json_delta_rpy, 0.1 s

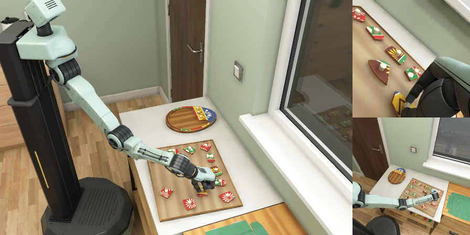R 745 -255 790, 0 0 -100, 86 51 0, 2, tips 20 39 148, 22 69 150, 8 52 87, -13 49 78. Base. Camera 762 -1345 2025, -10 79 -60, 99 11 -2

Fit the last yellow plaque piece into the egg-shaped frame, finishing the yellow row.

{"arm": {"position": {"x": 0.2, "y": 0.4, "z": 10.3}, "grip": 0.00, "index": {"index_x": 0.5, "index_y": -1.1, "index_z": -0.5}, "middle": {"middle_x": 0.0, "middle_y": 0.2, "middle_z": -2.3}, "ring": {"ring_x": 0.0, "ring_y": 0.0, "ring_z": -1.3}}}
